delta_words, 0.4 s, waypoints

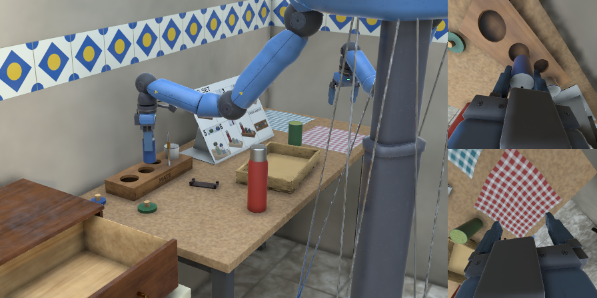R 504 687 2364, -5 99 16, 96 0 29, 94. L -262 725 1920, 0 100 0, -5 0 100, 45. Base. Camera 866, 0 36 93, 100 0 0

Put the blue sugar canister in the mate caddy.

L right 11 down 15 away 61 ccw 1 close 10 B500500500
